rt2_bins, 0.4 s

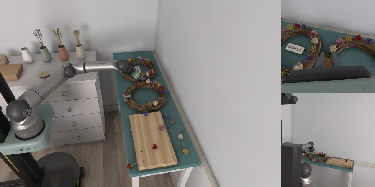R 763 297 90, 65 27 -71, 38 -93 0, 25. Base. Camera 541 -793 928, 14 73 -67, 98 -17 2

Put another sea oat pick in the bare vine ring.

0 128 128 108 128 128 128 204 128 128 128
